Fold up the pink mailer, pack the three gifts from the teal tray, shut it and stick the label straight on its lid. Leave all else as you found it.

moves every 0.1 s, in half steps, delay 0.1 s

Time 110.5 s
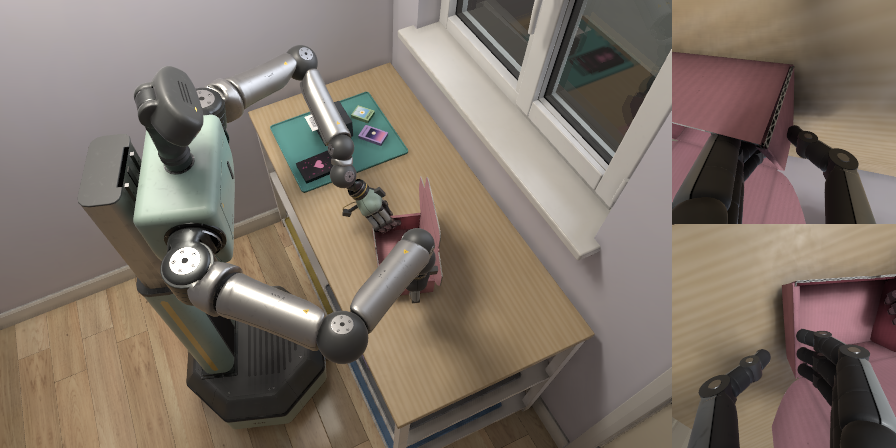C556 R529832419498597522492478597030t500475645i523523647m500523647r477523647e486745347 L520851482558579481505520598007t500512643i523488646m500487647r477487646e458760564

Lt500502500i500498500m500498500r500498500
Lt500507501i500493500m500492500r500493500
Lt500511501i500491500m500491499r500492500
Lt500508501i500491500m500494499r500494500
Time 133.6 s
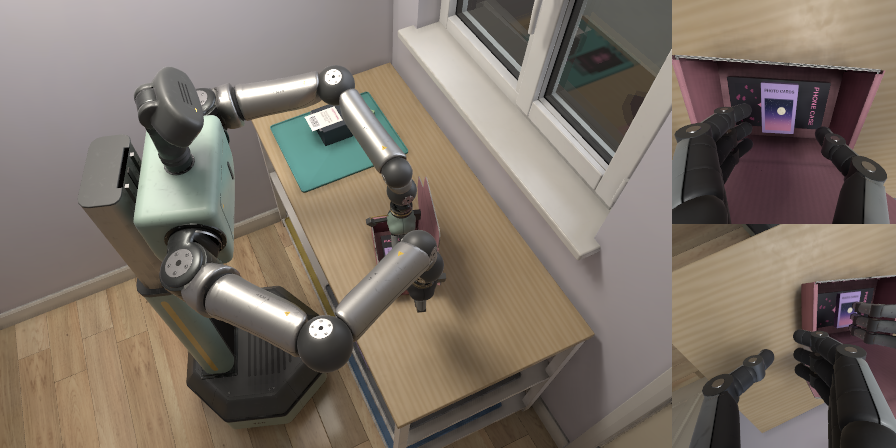C556 R531814403498598521491479597022t500479645i523519646m500519646r477519647e479729338 L525835459501600500493500600074t500546645i523455647m500455647r477455647e484736515

L470484625500514500500
L469490629500514500500
L469490629500514500500
L469490629500514500500e446488591
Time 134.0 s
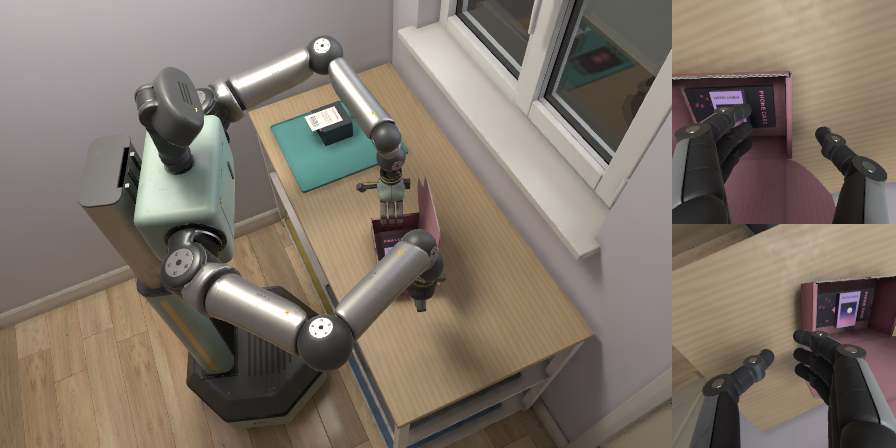C556 R531814404498598521491479597022t500479645i523519646m500519646r477519647e479729338 L519830484500600499503501600074t500546645i523455647m500455647r477455647e476731538

L471492628501514503500e443486582
L477494630501516503500e441494577
L482498627500516500500e439500570
L484500633500514500500e437502564
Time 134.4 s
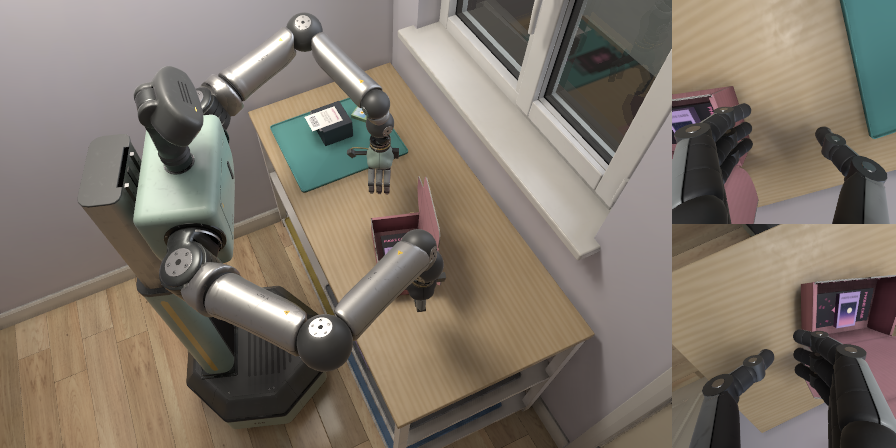C556 R531814404498598521491479597022t500479645i523519646m500519646r477519647e479729338 L513829512499600499515501599074t500547645i523455647m500455647r477455647e463729559

L485498631500514500500e440506555
L484498628502514501500e443504547
L483498626503514499500e451502536
L484498628503516499500
